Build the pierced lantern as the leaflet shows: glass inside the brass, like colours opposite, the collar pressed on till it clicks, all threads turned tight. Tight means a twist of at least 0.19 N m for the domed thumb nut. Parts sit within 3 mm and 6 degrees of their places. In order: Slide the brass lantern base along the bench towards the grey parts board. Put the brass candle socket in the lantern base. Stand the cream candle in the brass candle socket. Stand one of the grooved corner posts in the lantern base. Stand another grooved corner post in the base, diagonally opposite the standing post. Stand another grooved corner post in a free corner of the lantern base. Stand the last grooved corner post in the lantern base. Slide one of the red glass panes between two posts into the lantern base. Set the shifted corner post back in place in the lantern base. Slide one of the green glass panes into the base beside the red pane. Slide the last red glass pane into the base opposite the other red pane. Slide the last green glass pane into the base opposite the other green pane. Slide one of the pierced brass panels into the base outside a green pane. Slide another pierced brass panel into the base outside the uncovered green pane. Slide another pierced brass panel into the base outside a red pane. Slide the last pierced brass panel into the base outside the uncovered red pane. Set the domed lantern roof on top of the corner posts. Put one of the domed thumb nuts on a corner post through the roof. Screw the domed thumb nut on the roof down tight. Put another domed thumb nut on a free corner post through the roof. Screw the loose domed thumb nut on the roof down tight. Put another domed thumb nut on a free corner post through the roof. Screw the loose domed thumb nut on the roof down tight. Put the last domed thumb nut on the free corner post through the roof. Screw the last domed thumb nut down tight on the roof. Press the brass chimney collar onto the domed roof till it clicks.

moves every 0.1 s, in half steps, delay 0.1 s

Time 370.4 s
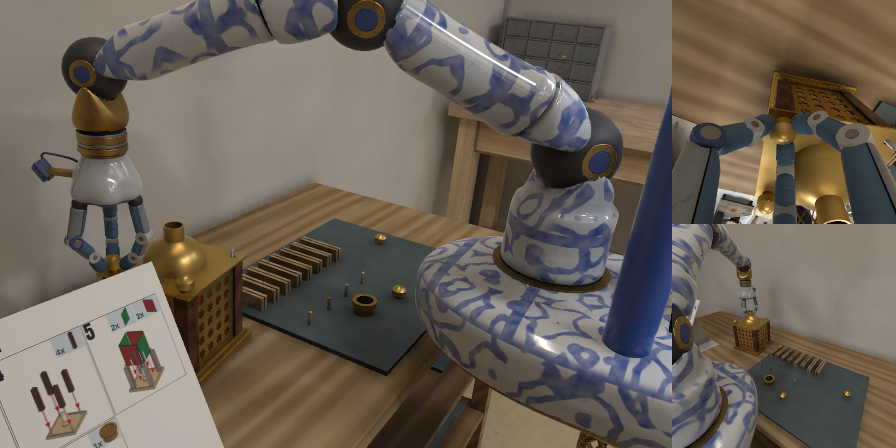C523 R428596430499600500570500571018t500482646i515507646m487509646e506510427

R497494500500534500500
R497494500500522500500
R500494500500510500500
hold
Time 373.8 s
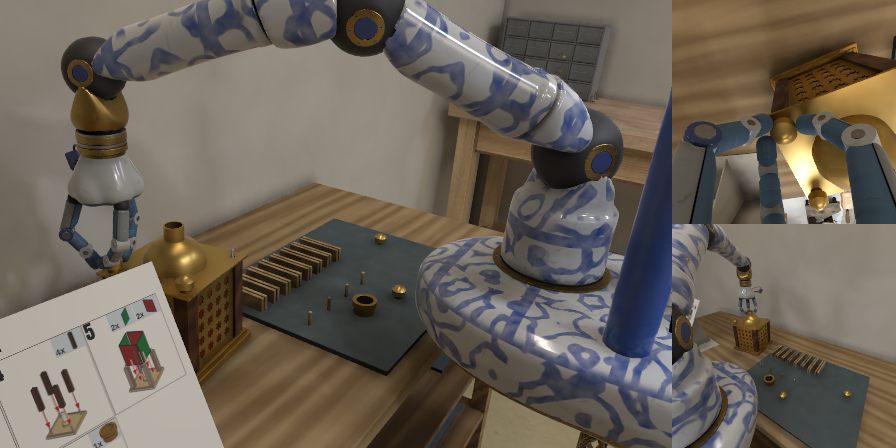C523 R428596430500600499596500527026t500478645i519512646m482495641e506511425

Rt500498501i502500501m492521507
R500492500m499510503
R500474500501500502500m502502500
R500452500
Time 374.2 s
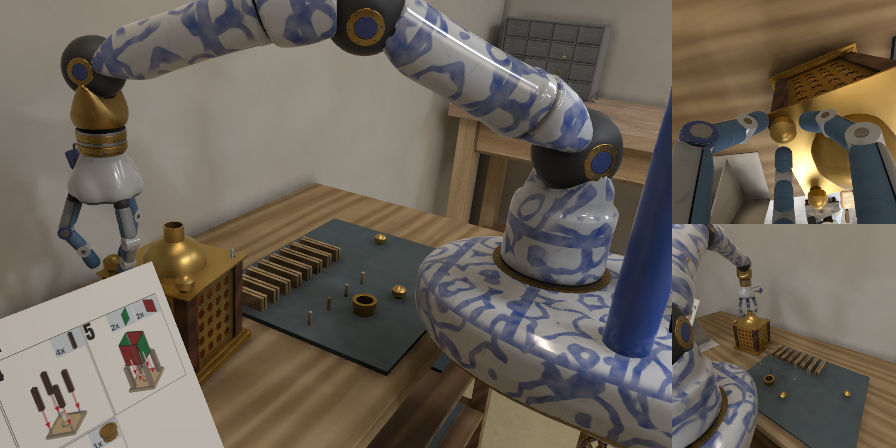C523 R428594430500600500596500527034t500476646i521512647m477513647e507510425

R504430505
R514422517500498500500
R537430540499492498500
R556452560499488498500
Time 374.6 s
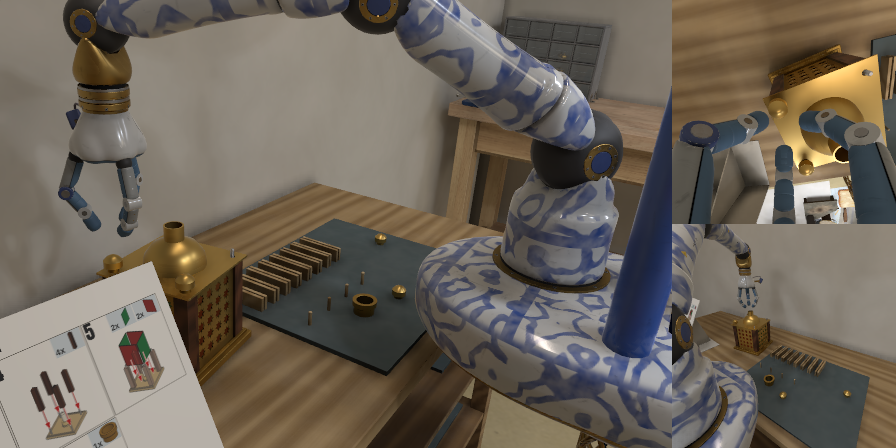C523 R431579434499600500596501529033t500476646i521512647m479512646e511502427

R568482571500486500500
R572508576502484499500
R573520577500484497500
R571522579500484497500
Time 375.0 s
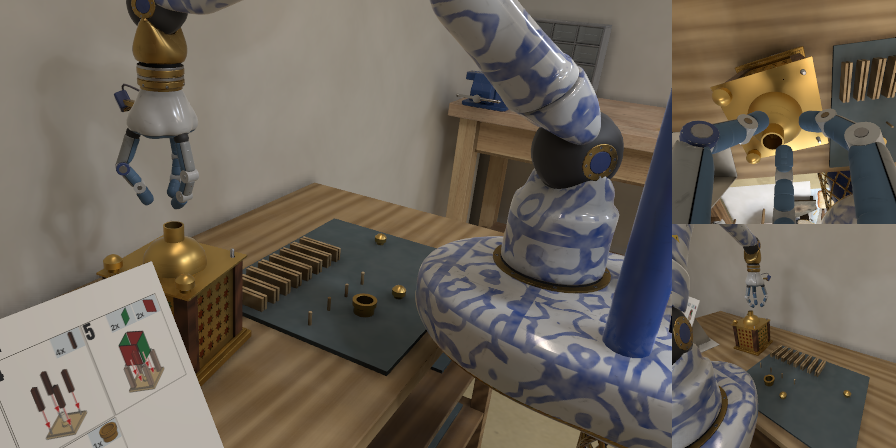C523 R446579450499600500592501540033t500476646i521512647m479512646e521490432

R573520577502484499500
R573520577502484499500
R573522578500484500500
R571524579499484498500
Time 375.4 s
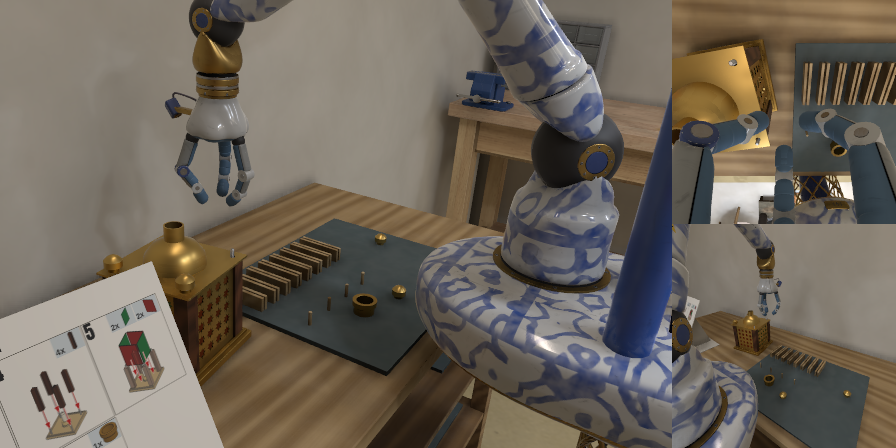C523 R461583467499600500586501550033t500476646i521512647m479512646e528483439

R571522579500484497500
R571520579502484499500
R573522578502484499500
R573522577500484500500
